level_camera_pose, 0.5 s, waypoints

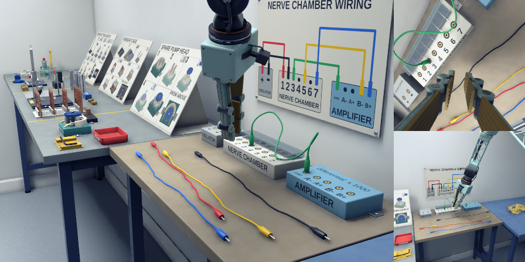R 80 284 1046, 5 93 36, -51 33 -79, 22. Camera 405, 0 27 96, 100 1 0
R520571511505593536449533421022

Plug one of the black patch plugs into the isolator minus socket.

R514578521476576561417516447022
